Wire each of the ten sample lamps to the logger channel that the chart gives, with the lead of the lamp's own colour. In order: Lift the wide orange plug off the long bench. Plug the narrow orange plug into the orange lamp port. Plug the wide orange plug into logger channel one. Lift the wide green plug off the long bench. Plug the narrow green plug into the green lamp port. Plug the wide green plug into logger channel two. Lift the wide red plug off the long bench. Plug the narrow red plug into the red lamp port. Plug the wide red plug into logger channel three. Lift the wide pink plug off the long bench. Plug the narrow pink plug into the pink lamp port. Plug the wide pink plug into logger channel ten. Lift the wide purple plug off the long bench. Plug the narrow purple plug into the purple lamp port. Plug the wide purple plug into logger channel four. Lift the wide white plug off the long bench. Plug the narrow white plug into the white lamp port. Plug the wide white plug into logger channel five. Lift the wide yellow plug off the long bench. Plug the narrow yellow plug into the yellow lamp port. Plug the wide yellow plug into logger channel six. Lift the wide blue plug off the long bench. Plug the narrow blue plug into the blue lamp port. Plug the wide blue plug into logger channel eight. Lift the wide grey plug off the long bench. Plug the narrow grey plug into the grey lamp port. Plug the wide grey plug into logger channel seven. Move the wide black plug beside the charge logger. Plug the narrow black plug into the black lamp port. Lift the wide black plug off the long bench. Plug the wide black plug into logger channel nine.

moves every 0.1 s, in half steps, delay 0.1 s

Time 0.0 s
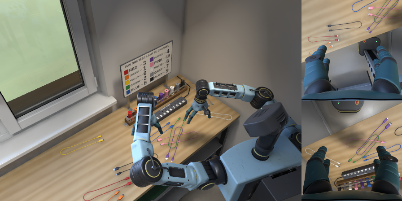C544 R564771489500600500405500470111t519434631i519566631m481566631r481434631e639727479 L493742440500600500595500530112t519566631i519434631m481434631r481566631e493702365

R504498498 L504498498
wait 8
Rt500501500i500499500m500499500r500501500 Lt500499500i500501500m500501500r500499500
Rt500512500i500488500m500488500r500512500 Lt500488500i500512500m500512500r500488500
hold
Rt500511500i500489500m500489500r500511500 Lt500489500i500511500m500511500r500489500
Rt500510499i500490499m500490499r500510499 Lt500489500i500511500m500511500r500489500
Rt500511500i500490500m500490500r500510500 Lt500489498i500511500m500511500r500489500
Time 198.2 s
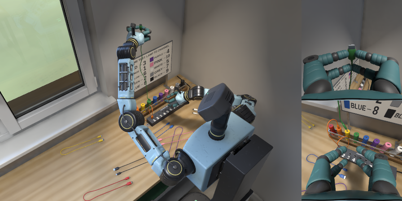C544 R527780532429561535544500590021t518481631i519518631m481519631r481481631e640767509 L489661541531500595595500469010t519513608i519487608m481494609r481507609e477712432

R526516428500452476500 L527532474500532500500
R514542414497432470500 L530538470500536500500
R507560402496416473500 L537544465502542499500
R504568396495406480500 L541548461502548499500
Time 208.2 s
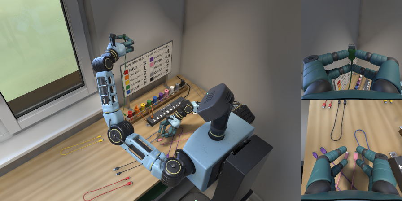C544 R516807488438571466452500588021t518481631i519518631m481519631r481481631e626779506 L470661520540500592592500460010t519513608i519487608m481494609r481506609e465720423

L503490496
hold
L503496496
hold
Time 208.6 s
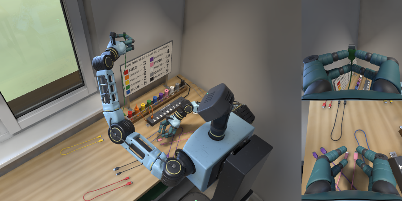C544 R516807488438571466452500588021t518481631i519518631m481519631r481481631e626779506 L470660520540500592592500460010t519513608i519487608m481494609r481506609e466718423

hold
hold
hold
hold
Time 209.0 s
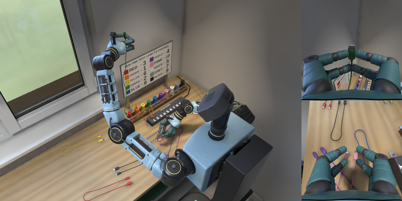C544 R516807488438571466452500588021t518481631i519518631m481519631r481481631e626779506 L470660520540500592592500460010t519513608i519487608m481494609r481506609e466718423

hold
hold
hold
hold
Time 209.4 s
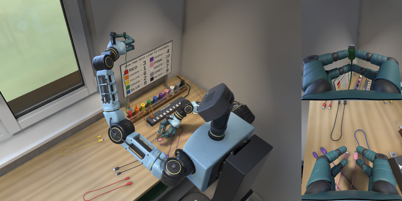C544 R516807488438571466452500588021t518481631i519518631m481519631r481481631e626779506 L470660520540500592592500460010t519513608i519487608m481494609r481506609e466718423

hold
hold
hold
hold
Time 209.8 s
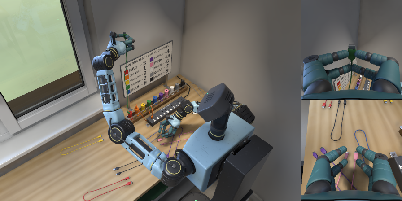C544 R516807488438571466452500588021t518481631i519518631m481519631r481481631e626779506 L470660520540500592592500460010t519513608i519487608m481494609r481506609e466718423

hold
hold
hold
hold
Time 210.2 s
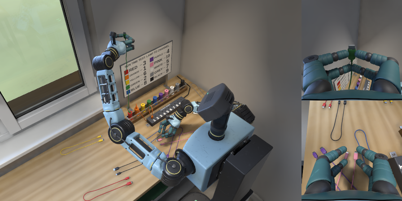C544 R516807488438571466452500588021t518481631i519518631m481519631r481481631e626779506 L470660520540500592592500460010t519513608i519487608m481494609r481506609e466718423

R516490506 L505500496500502500500
R535480517 L509500491500504500500
R565462535 L517502485501508502500
R589448548 L527504478501514502500
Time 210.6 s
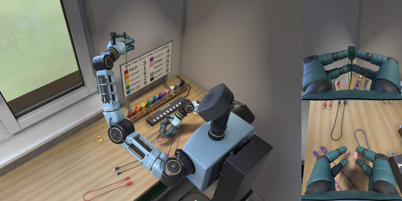C544 R518806489438571466452500588021t518481631i519518631m481519631r481481631e628778506 L470660520541500591591500459010t519513608i519487608m481494609r481506609e466718423

R591450548 L539508470500520500500
R575458537 L551512463500528500500
R546474522 L560518454500534500500
L567520446500540500500
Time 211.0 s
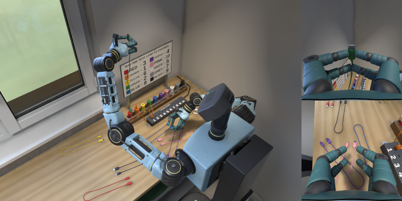C544 R531799496438571466453500588021t518481631i519518631m481519631r481481631e641768507 L476661516548500588588500452010t519513608i519487608m481494609r481506609e465721423

R508494503 L574524441500544500500
L578528436500548500500
L581534433500550500500
L583540432500550500500
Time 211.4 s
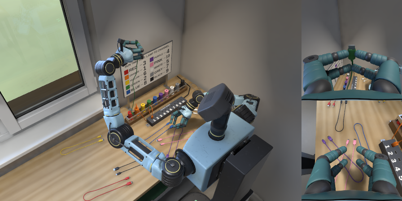C544 R533797498438571466452500588021t518481631i519518631m481519631r481481631e643765507 L487665507566500575575500434010t519513608i519487608m481494609r481506609e464727423

L580548431500550500500
L577554433500548500500e502554504
L569560434500546500500e504556505
L559562439500542500500
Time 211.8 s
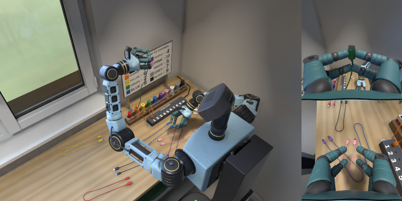C544 R534797498438571466452500588021t518481631i519518631m481519631r481481631e644765507 L499672497583500556556500417010t519513608i519487608m481494609r481506609e464735424

L541564443500536500500
L526564448498530501500
L506562451498524501500
L488560455499518503500
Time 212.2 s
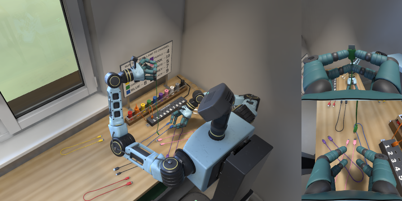C544 R534797498438571466452500588021t518481631i519518631m481519631r481481631e644765507 L507682487592499539539500408010t519513608i519487608m481494609r481506609e465745423

L466558456
L452556459
L437552457500504500500
L428548455
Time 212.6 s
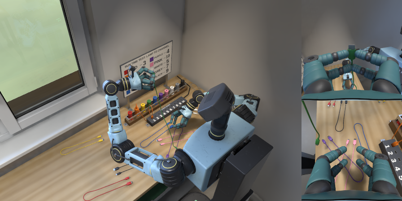C544 R534797498438571466452500588021t518481631i519518631m481519631r481481631e644765507 L503691481594500533533500406010t519513608i519487608m481494609r481506609e464753419

L420544452
L416540449
L413536448
L413530448
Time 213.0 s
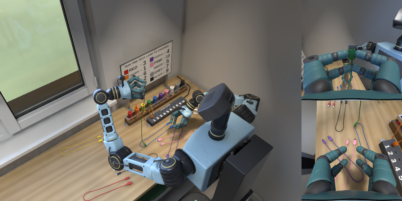C544 R534797498438571466452500588021t518481631i519518631m481519631r481481631e644765507 L491698474595500532532500405010t519513608i519487608m481494609r481506609e461757413

L417526451
R499500498 L422524453
R496502495 L429522458
R487508491 L437520461
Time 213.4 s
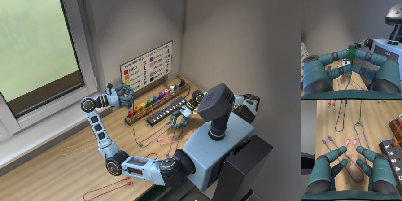C544 R533797498438571466452500588021t518481631i519518631m481519631r481481631e643765507 L478703467595500532532500405010t519513608i519487608m481494609r481506609e459758407

R472516482 L447518468
R457524474 L456518472
R447530468 L467516478
R444532465 L474514483
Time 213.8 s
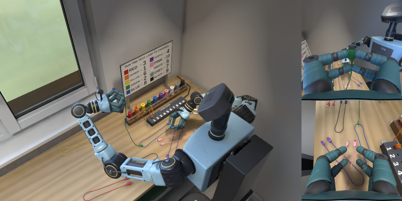C544 R530799496438571466452501588021t518481631i519518631m481519631r481481631e640769507 L469706462595500532532500405010t519513608i519487608m481494609r481506609e457757404

R441532464 L485512487
R444530465 L492510493
R455526470 L498508496
R468518480
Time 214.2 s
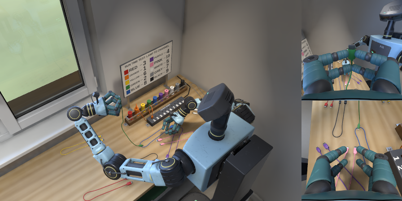C544 R520805491438571466452501588021t518481631i519518631m481519631r481481631e630776507 L465708460595500532532500405010t519513608i519487608m481494609r481506609e457757403

R482510486
R493504494 L504500498
L504500498
hold
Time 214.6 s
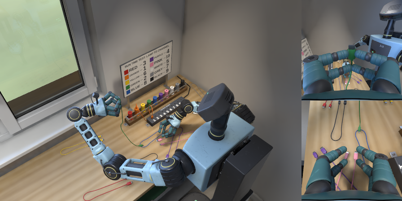C544 R516807488438571466452501588021t518481631i519518631m481519631r481481631e626779506 L465709460595500532532500405010t519513608i519487608m481494609r481506609e457757403

hold
R496500500
R488500503 L504496498
R474500506 L504492498
